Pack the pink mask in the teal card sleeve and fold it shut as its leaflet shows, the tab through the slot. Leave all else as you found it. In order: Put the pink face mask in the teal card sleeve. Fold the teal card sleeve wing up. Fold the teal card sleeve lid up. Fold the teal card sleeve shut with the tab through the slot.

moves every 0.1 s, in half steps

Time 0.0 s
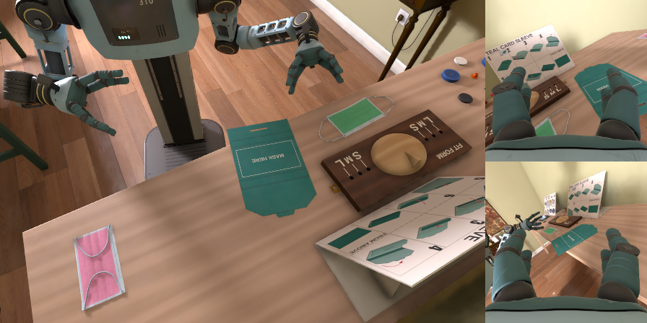C559 R427627367599507485483536408112t519434631i519566631m481566631r481434631e352674429 L551640400500507400406533502112t519566631i519434631m481434631r481566631e489668485

hold
B502503506
B506510520
R502500500 L502502500 B512520537
B517528552
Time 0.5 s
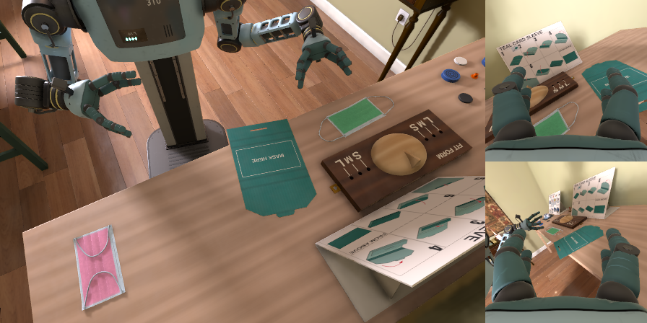C559 R439627365599507492491536407112t519434631i519566631m481566631r481434631e359674423 L561640407508507401406534495112t519566631i519434631m481434631r481566631e492668487

B519532560
B518532560
B516528552
B512520539
B506510521
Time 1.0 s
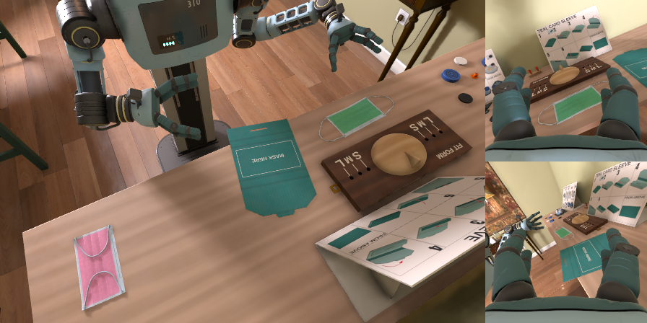C559 R475627364599507511508536407112t519434631i519566631m481566631r481434631e385674404 L586641428527507404408533477112t519566631i519434631m481434631r481566631e502668494

hold
hold
hold
hold
hold
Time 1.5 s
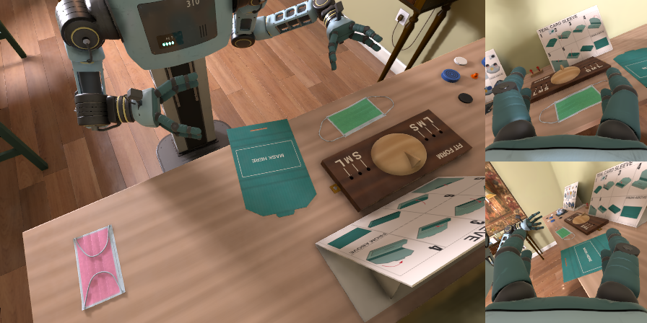C559 R474627364599507512508536407112t519434631i519566631m481566631r481434631e386674404 L585640429527507404409533477112t519566631i519434631m481434631r481566631e502668495

hold
hold
Rt500501500i500499500m500499500r500501500 L498498498
R494506493495498507500t500512500i500488500m500488500r500512500 L498500490502500502500
R491514486493496514500 L499504476507502503500
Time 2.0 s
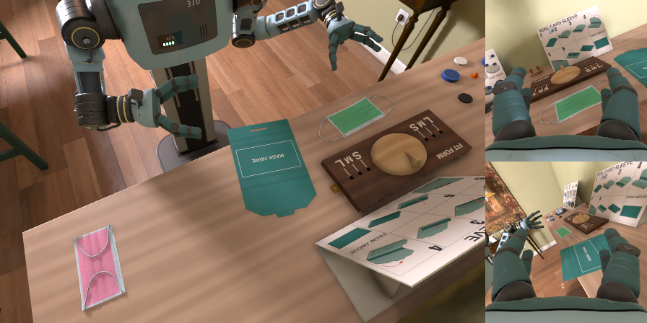C559 R474627363599509512508535407104t519440632i519560632m481560632r481439632e386674403 L585640428527508404408533477112t519566631i519434631m481434631r481566631e503668495

R486524472487494523500t500511500i500489500m500489500r500511500 L498506453511504506500
R480532463482494530500t500509499i500490499m500490499r500510499 L499508435516506509500
R476534456477492536500t500507500i500490501m500490501r500510501 L496510423519508510500
R472536453475492538500t500503500i500497500m500497500r500503500 L495510417519508510500
R466536448475492538500t500506500i500492500m500492500r500508500 L490512414519506510500
